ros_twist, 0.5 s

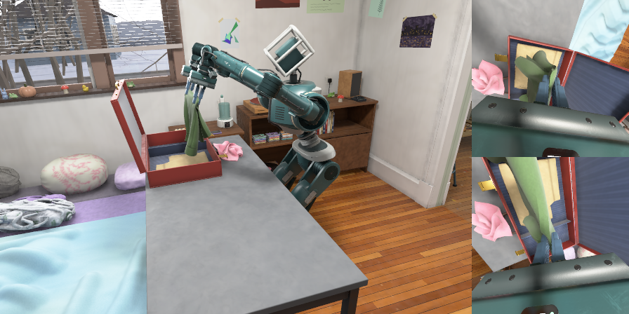R 551 -106 367, 37 -1 -93, 93 1 37, 7. L 548 109 367, 37 0 -93, 93 -1 37, 9. Base. Camera 742 1413 666, -24 -88 -40, -96 29 -5

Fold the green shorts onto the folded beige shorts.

right_twist: {linear: {x: 0.000, y: 0.000, z: 0.000}, angular: {x: 0.00, y: 0.00, z: 0.00}}
right_gripper: {position: 0.004}
left_twist: {linear: {x: 0.000, y: 0.000, z: 0.000}, angular: {x: 0.00, y: 0.00, z: 0.00}}
left_gripper: {position: 0.006}
cmd_vel: {linear: {x: 0.000, y: -0.024}, angular: {z: 0.000}}
